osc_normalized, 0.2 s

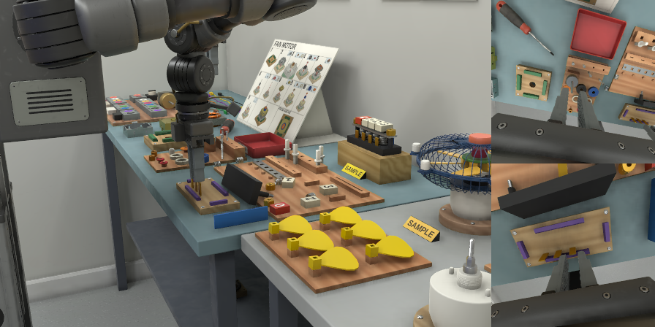R 312 -28 911, 0 -1 -100, 8 -100 1, 18. L 450 350 1074, 0 0 -100, 8 -100 0, 17. Base. Camera 69 -1175 1274, 28 92 -28, 95 -30 -3

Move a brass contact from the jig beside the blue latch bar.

[0.001, -0.001, -0.063, 0.006, 0.002, 0.000, 0.67, 0.000, 0.000, 0.000, 0.000, 0.000, 0.000, 0.69, 0.000, 0.000, 0.000]
